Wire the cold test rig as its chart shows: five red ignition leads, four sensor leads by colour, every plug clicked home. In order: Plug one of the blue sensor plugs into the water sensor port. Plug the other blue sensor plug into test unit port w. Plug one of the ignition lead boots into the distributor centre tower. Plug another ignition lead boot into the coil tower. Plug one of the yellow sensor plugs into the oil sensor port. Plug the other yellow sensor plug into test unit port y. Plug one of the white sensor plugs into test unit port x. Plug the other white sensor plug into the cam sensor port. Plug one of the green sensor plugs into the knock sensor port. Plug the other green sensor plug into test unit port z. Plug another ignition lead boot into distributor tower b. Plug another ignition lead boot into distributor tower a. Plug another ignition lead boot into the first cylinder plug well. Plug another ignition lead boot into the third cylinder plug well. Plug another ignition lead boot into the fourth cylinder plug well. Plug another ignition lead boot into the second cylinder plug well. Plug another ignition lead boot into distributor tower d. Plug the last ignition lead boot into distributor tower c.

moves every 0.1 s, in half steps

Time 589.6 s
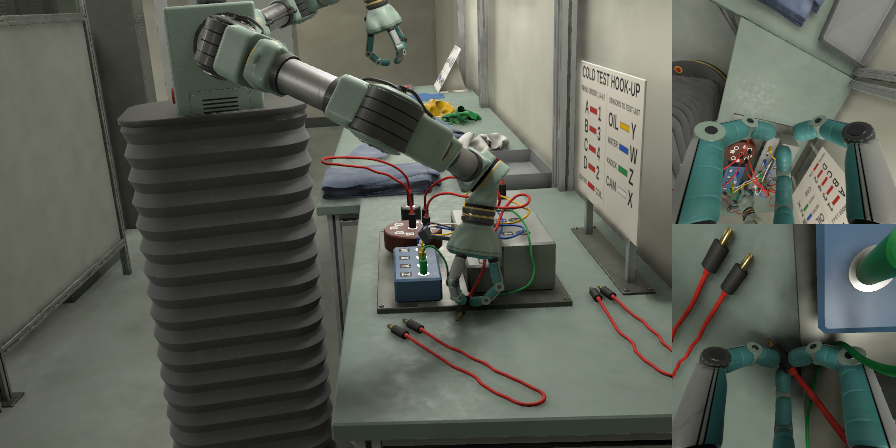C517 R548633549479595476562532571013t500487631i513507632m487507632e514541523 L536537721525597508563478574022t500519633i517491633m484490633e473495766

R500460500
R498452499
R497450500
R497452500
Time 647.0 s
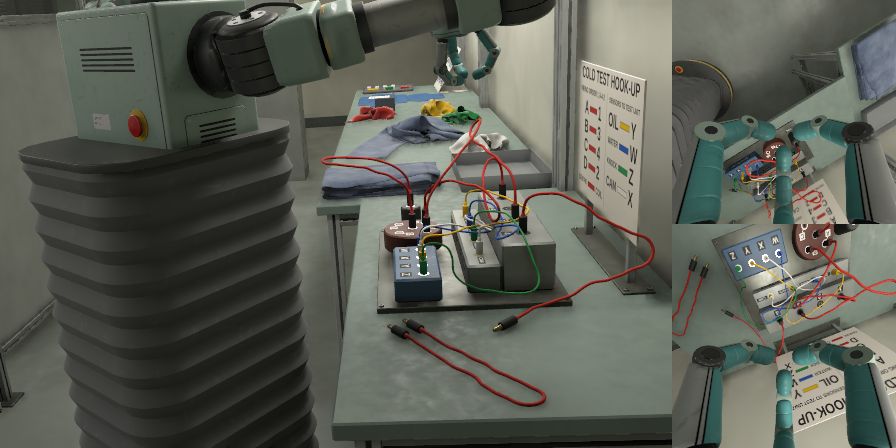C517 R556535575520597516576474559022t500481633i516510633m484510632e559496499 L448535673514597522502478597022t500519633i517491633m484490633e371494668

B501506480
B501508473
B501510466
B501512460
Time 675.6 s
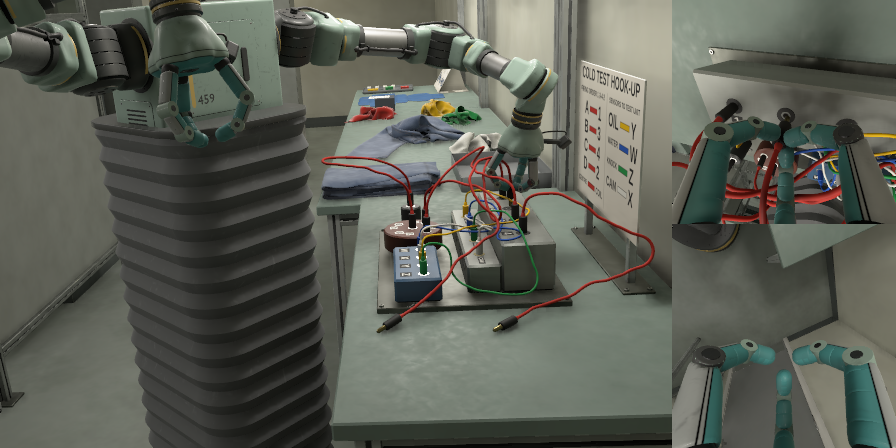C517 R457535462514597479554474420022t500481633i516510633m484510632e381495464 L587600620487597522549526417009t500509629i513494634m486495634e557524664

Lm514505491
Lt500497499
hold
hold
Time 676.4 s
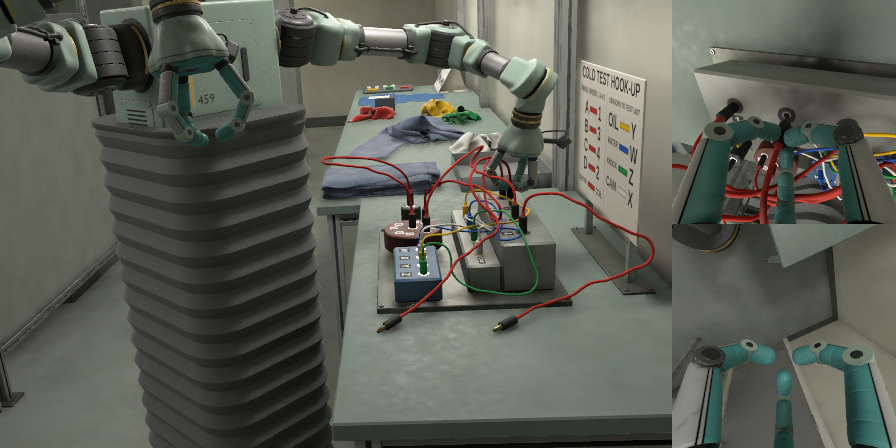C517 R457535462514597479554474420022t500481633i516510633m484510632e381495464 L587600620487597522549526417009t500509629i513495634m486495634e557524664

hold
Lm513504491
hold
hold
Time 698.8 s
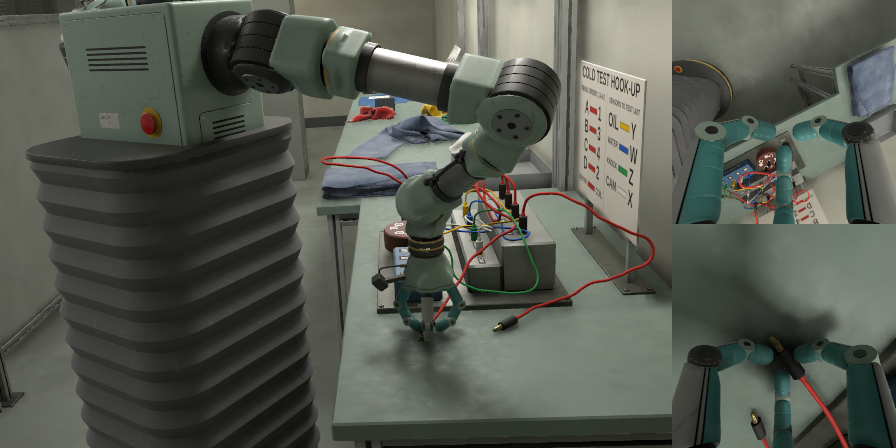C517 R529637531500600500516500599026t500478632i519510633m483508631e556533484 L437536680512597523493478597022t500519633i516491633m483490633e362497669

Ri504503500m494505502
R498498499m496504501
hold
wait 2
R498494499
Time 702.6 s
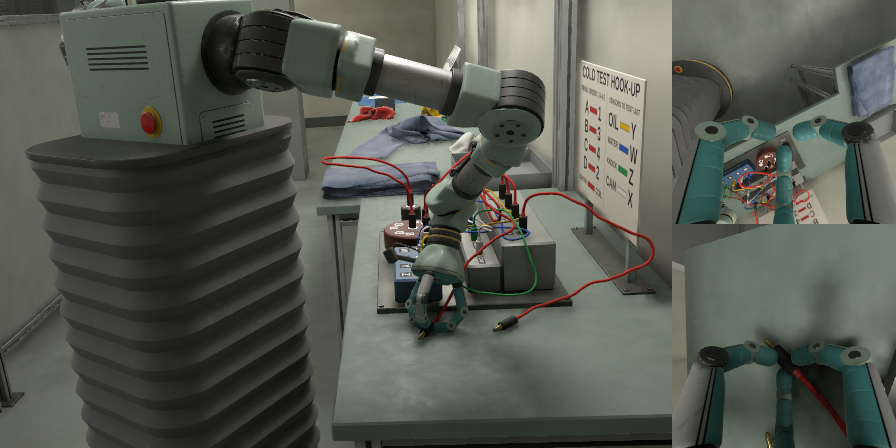C517 R529637533472582450541557571018t500484632i515509633m485509633e561539513 L437536680512597523493478597022t500519633i516491633m483490633e362497669

R498506499i501500500m504497500
R497506497t500501500i497498498m503498498
R497506497t500503499i495499497m504499497
hold
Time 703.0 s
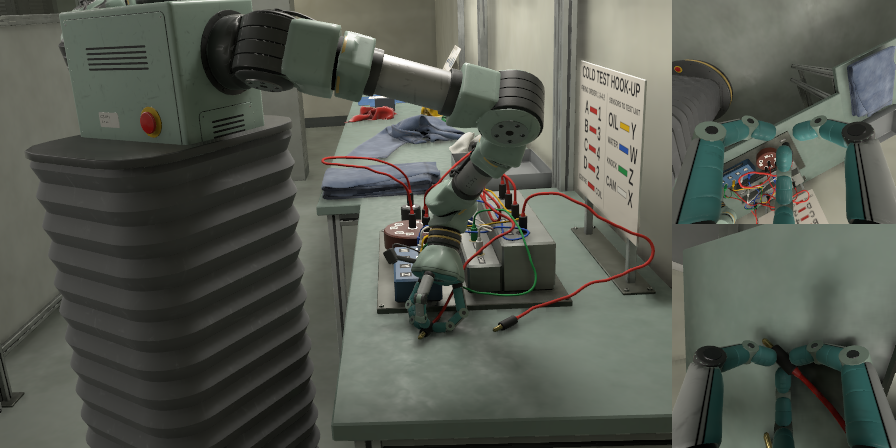C517 R529637533472582451541557571017t500482631i514507632m486507633e561540514 L437536680512597523493478597022t500519633i516491633m483490633e362497669

R498500496i496499498
R498492496
R498480496
R497468497
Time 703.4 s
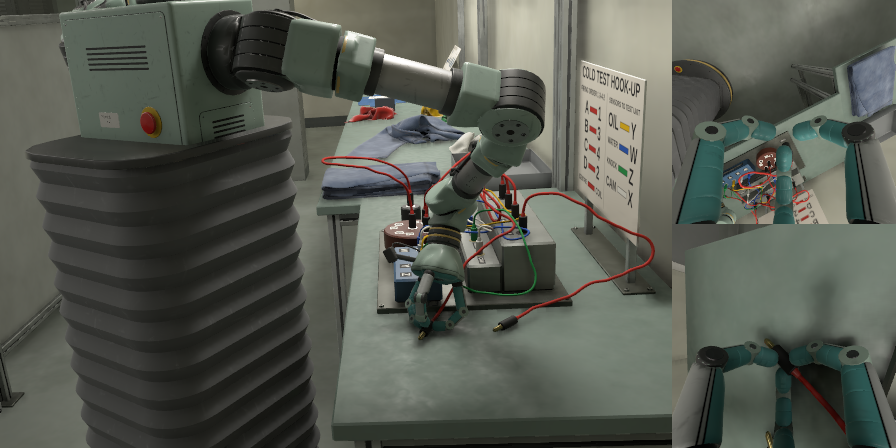C517 R528636533472582451541557571015t500485631i514507632m486507632e561539513 L437536680512597523493478597022t500519633i516491633m483490633e362497669

R498456499t500502499i495498497m505498497
R498450499i494498496
R498452499t500502499i493498496m506497496
R498458499t500502499i493498496m507497496
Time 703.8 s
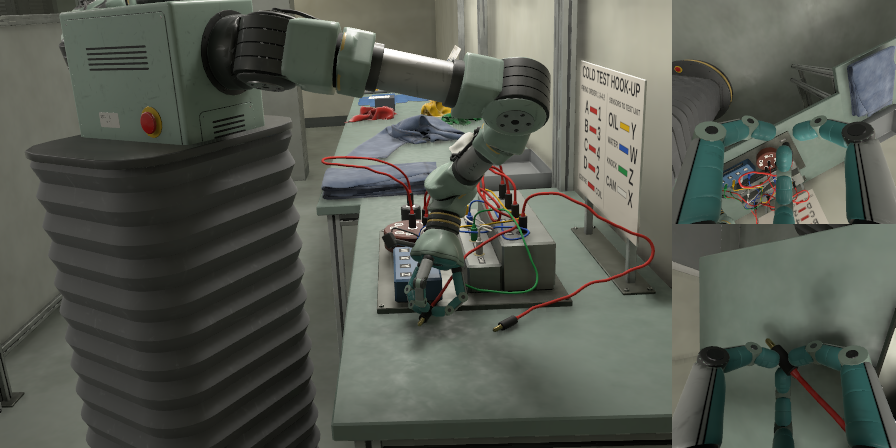C517 R528628533472582451541557571013t500486630i514506632m486506632e562535511 L437536680512597523493478597022t500519633i516491633m483490633e362497669

R497468497t500502499i492497496m508497495
R498480499t500503499i492497495
Ri491497495m509497495
Ri490497494m510497494
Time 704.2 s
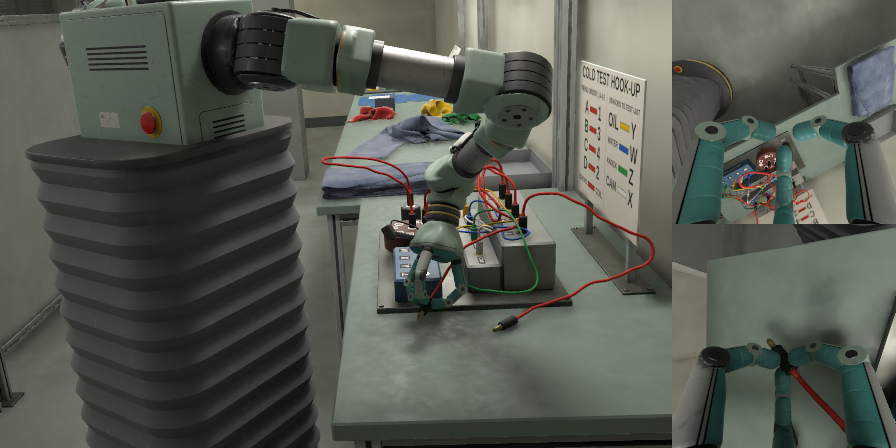C517 R528626533472582451541557571012t500487630i513506632m487506632e562533510 L437536680512597523493478597022t500519633i516491633m483490633e362497669

Rt500503498i490496493m510496493
Ri489496493m511496492
R498494499t500504498i488496492m512496492
R500478497
R502454494
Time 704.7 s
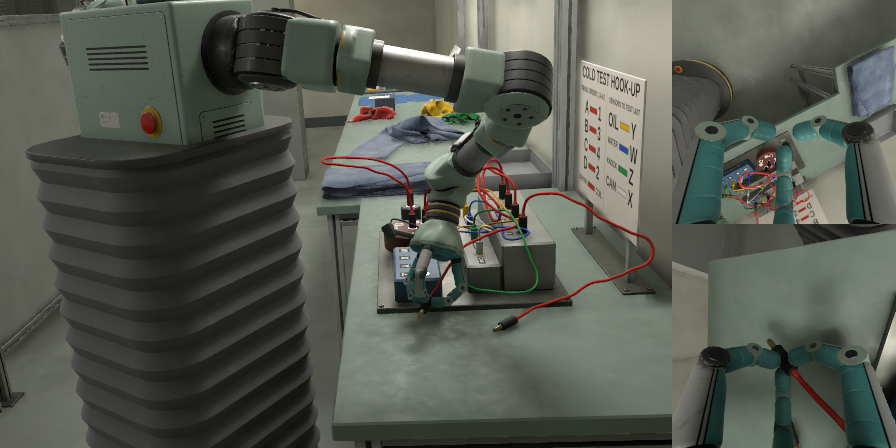C517 R528624533472582451541557571012t500487630i513506632m487506632e562532510 L437536680512597523493478597022t500519633i516491633m483490633e362497669

R505424491500498500500
R506400490
R508386494
R510380498
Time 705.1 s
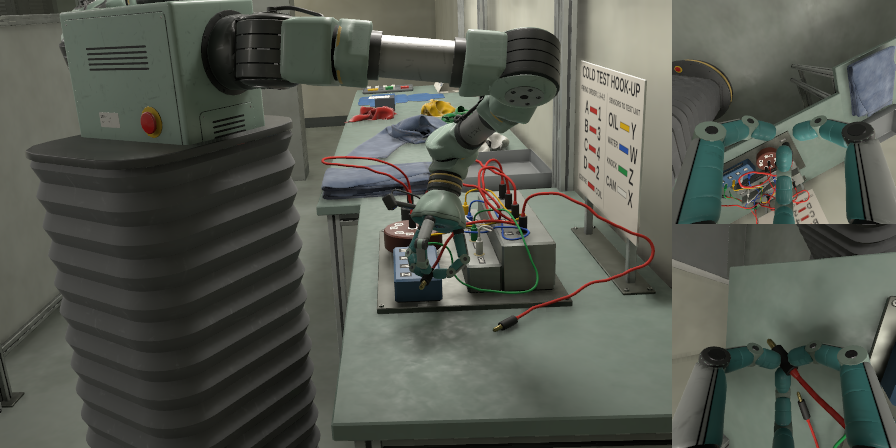C517 R530609532472582451541557572012t500487630i513506632m487506632e563524504 L437536680512597523493478597022t500519633i516491633m483490633e362497669

R513380506
R514382514
R518384526500498500500
R520388535504496498500
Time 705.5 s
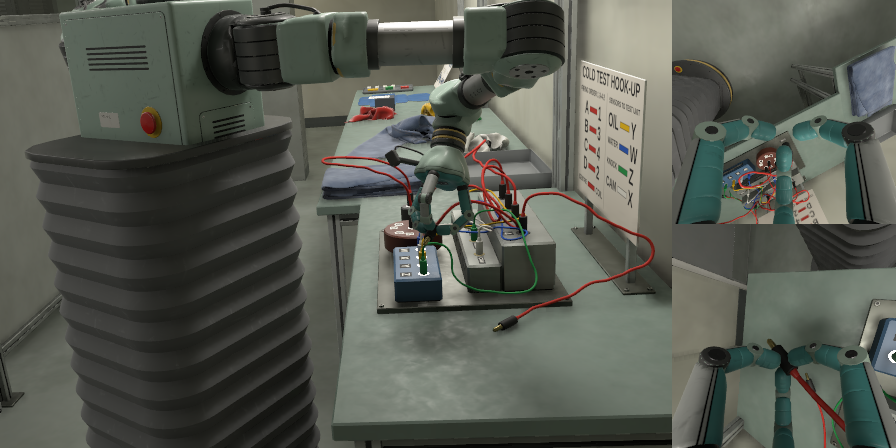C517 R532593534472583451540556572012t500487630i513506632m487506632e563514500 L437536680512597523493478597022t500519633i516491633m483490633e362497669

R522392548510492495500
R522402555514490493500m512497492
R516430543511492493500t500503498i487497492
hold
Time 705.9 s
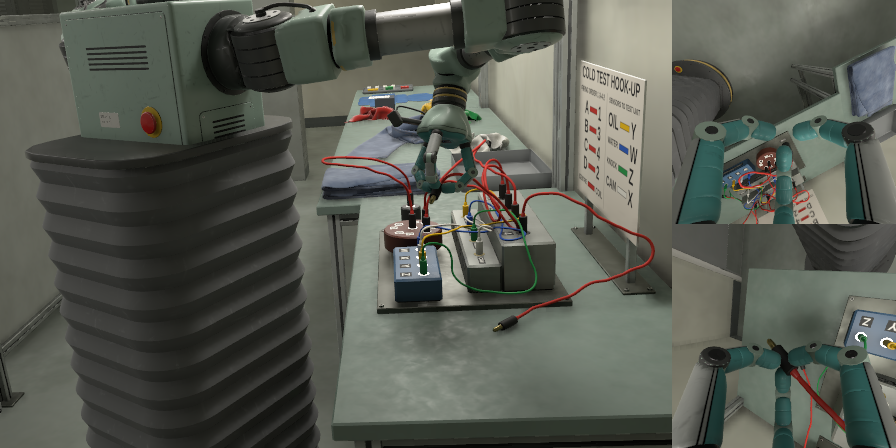C517 R536576542477587455539550578012t500487630i513506632m487506632e563506502 L437536680512597523493478597022t500519633i516491633m483490633e362497669

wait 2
R498498499
hold
Rt500503499m513497491
hold
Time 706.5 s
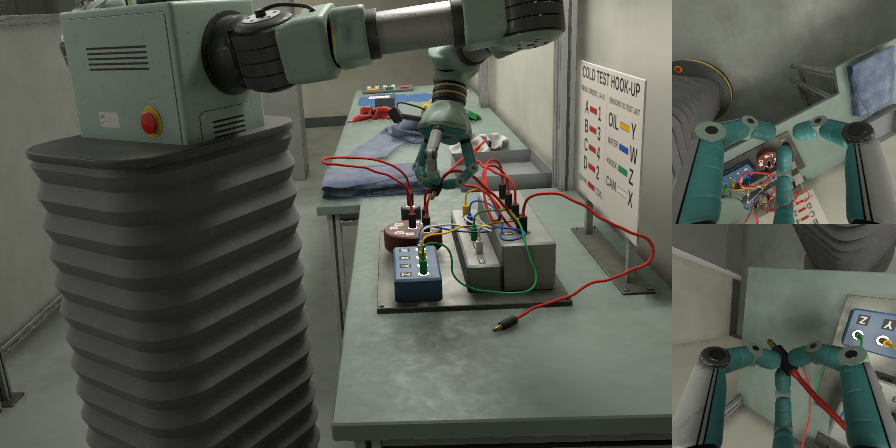C517 R536576543478587456538550578012t500487630i513506632m487506632e563505503 L437536680512597523493478597022t500519633i516491633m483490633e362497669

R497498497
hold
R497498497
Ri487497491
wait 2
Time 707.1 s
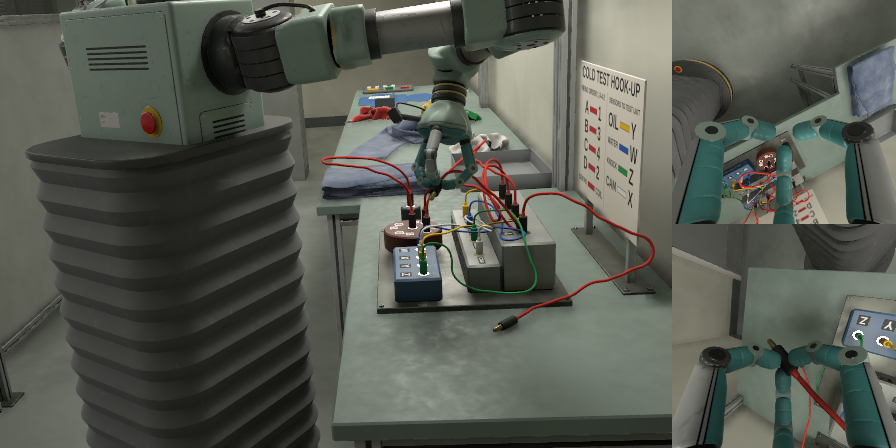C517 R536576543478587455539550578012t500488630i513506632m487506632e563505503 L437536680512597523493478597022t500519633i516491633m483490633e362497669

R504476527510496495500
R509454557519492490500
R510440587530490486500
R510442600534488484500t500502499m514497491
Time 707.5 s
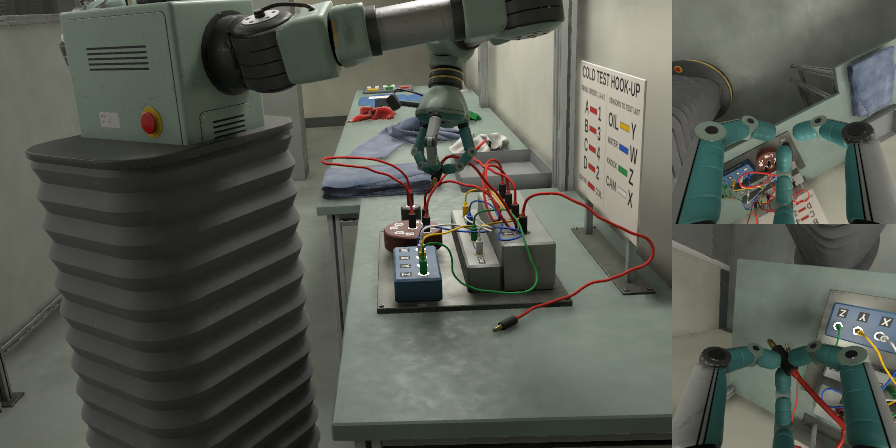C517 R538571550483591462538542583012t500488630i513506632m487507632e563502505 L437536680512597523493478597022t500519633i516491633m483490633e362497669

R504454606534488484500
R502464609533486486500
R495474611532486487500
R491482613533484489500i486497491
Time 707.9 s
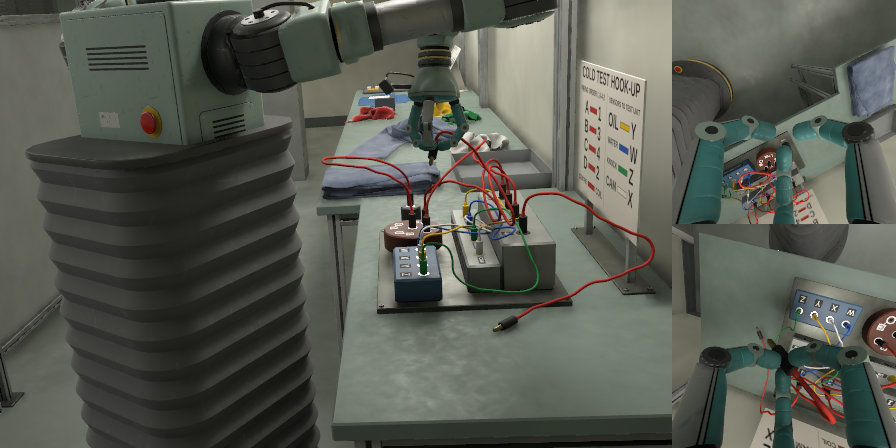C517 R538564570493598480533521592012t500488630i513506632m487507632e564498514 L437536680512597523493478597022t500519633i516491633m483490633e362497669

R487488615533484489500
R485492613532484490500m514497490
R484492615531486492500
R482492614531488492500
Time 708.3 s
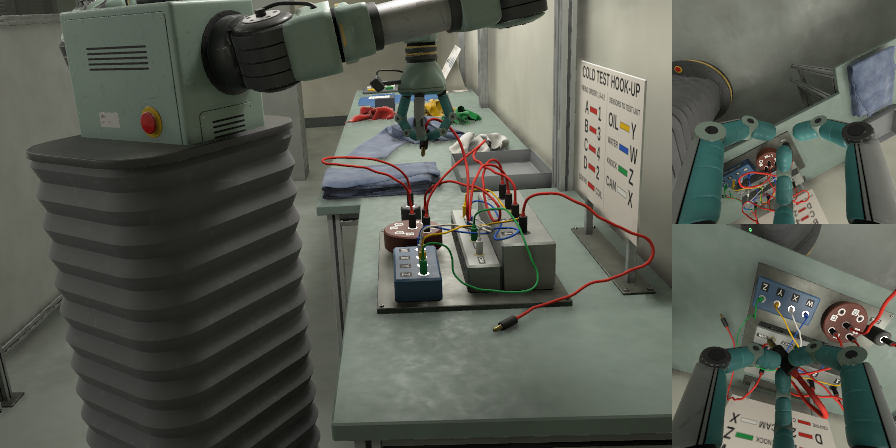C517 R537563590499600497526503597012t500488630i513507632m487507632e563499525 L437536680512597523493478597022t500519633i516491633m483490633e362497669

R480492614529488493500
R478492612528488492500
R478496612526488494500
R478500612526490494500
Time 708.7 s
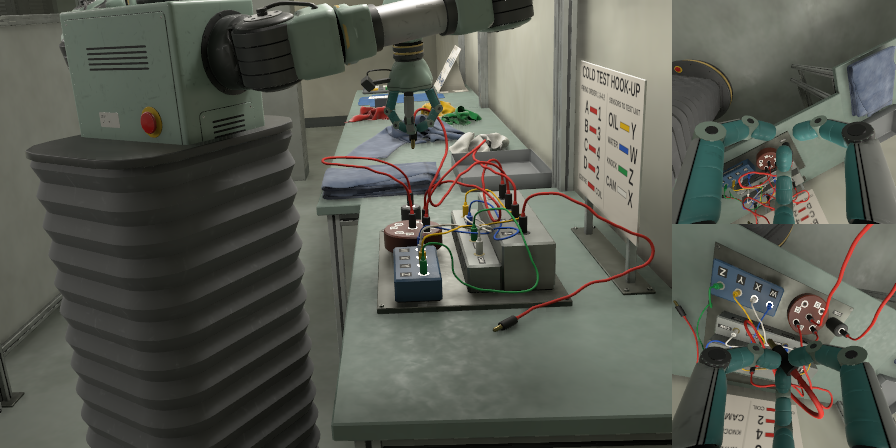C517 R533563609503599512519488597012t500488630i513507632m487507632e562500537 L437536680512597523493478597022t500519633i516491633m483490633e362497669

R477508611528490495500t500501500m515497490
R476516608529490496500
R475530604532490496500
R477544598535490496500
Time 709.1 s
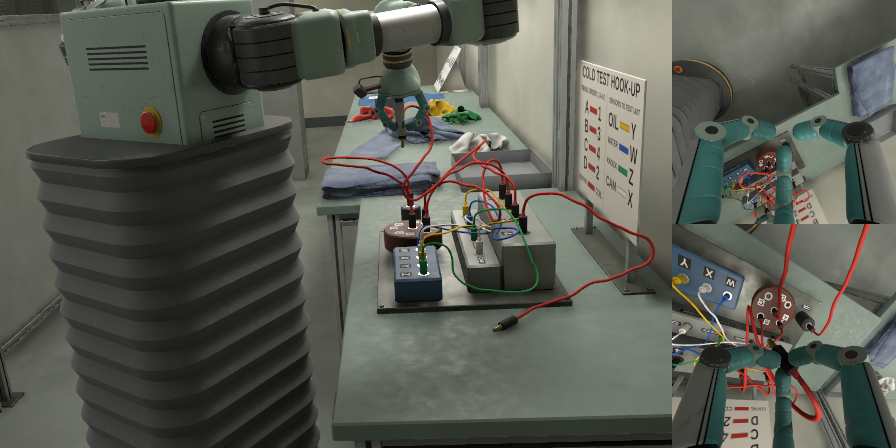C517 R529566627504596527514473595012t500487630i513506632m487506632e559506547 L437536680512597523493478597022t500519633i516491633m483490633e362497669

R479564587539490494500
R482578574541490495500
R489596551541492495500m515498490
R493606530541494495500i486497490
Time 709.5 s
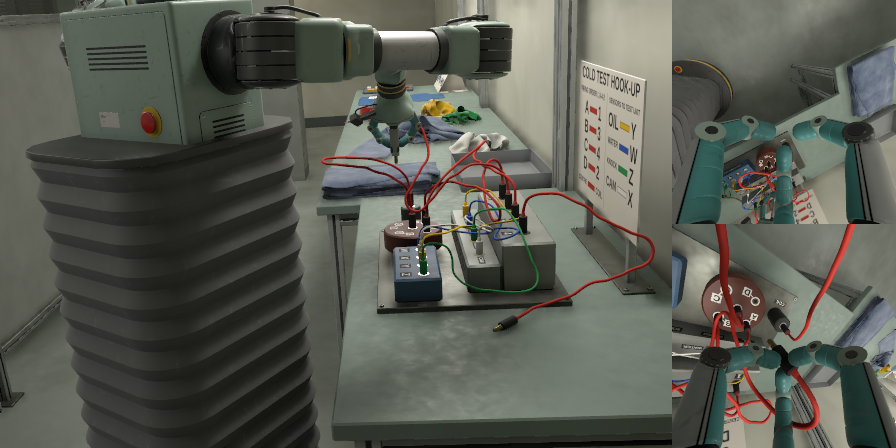C517 R527577639504590544509455589012t500487630i513506632m487507632e558520551 L437536680512597523493478597022t500519633i516491633m483490633e362497669

R498616509537496497500
R500618497532498496500
R502612491524498497500t500506497i487494492m513494492
R501604490518500497500
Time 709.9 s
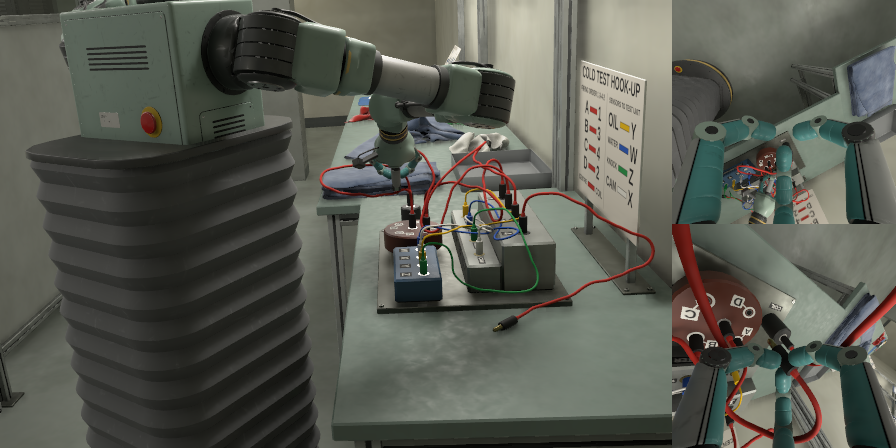C517 R527597641505579561506439579012t500488630i513506632m487506632e556539544 L437536680512597523493478597022t500519633i516491633m483490633e362497669

R501586493
R501568496508500499500t500506497i486493491m514494491
R501542498
hold
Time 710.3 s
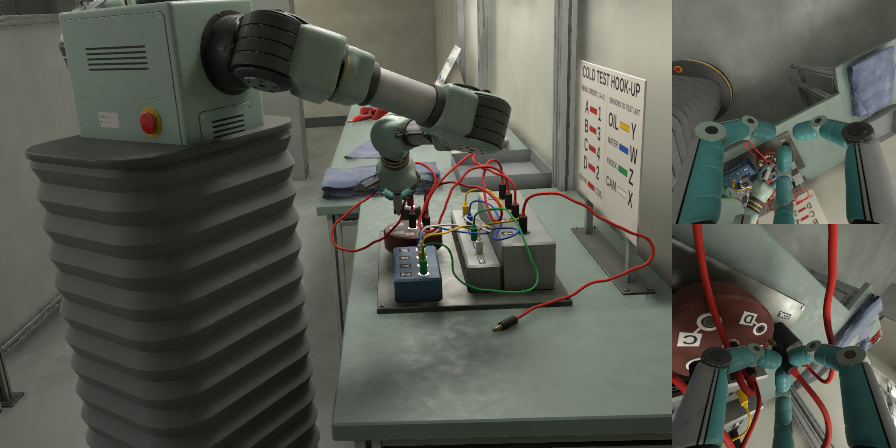C517 R527607641505577564506436577011t500488630i513506633m487506633e554549541 L436536680512597523493478597022t500519633i516491633m483490633e362497669

R500506497m514493490
hold
hold
hold
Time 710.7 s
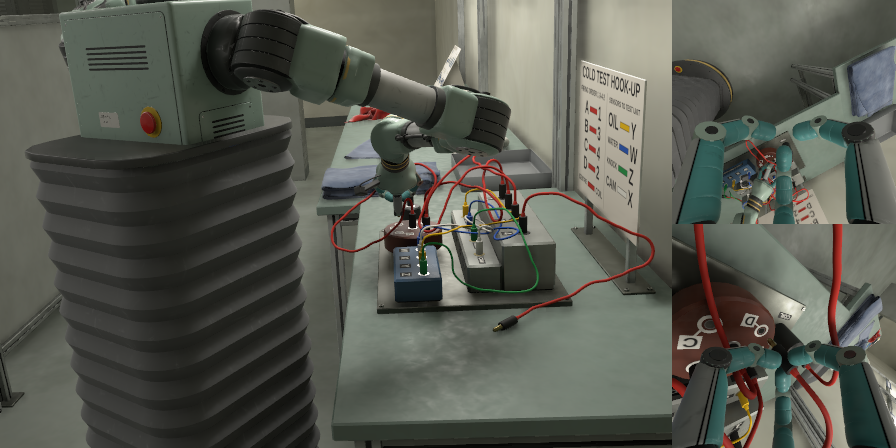C517 R527608641505577564506436576011t500488630i513506633m487506633e554550541 L437536680512597523493478597022t500519633i516491633m483490633e362497669

hold
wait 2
R497508495494500500500
R495518490490500502500
R494522492
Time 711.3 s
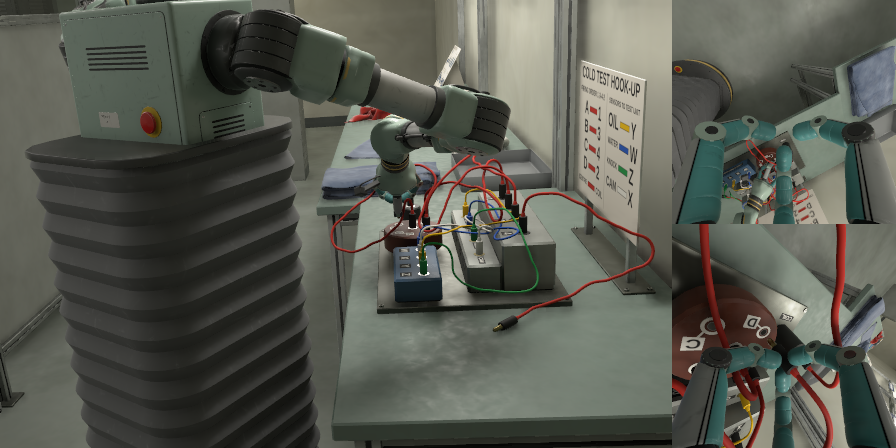C517 R526609640505578562506438578011t500488630i513506633m487506633e553549541 L437536680512597523493478597022t500519633i516491633m483490633e362497669

R498518496494500500500
R502512501
R506510502
R506508502
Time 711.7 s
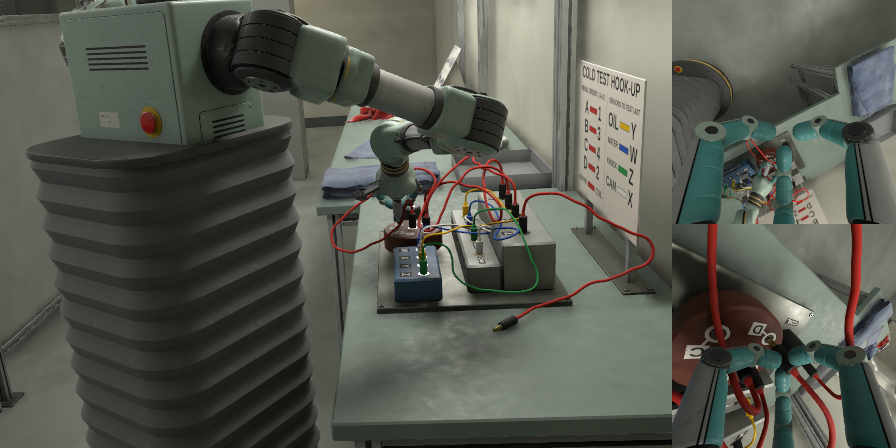C517 R526612640505580560506440580011t500488630i513506633m487506633e553550543 L437536680512597523493478597022t500519633i516491633m483490633e362497669

R503508500
R501508498
R500510497500500500500
R500508497489500501500
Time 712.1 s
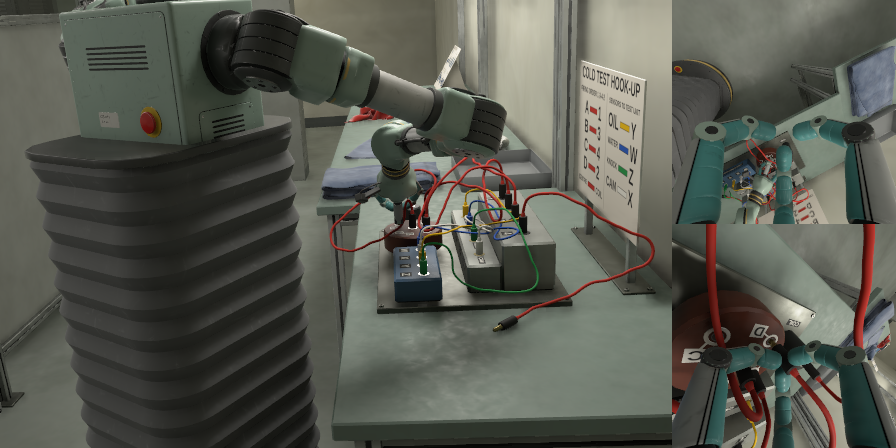C517 R527614641505580560506440580011t500488630i513506633m487506633e552551543 L437536680512597523493478597022t500519633i516491633m483490633e362497669

R500506494480500502500
R500504494471500504500
R500504494466500503500
R500504494465500504500
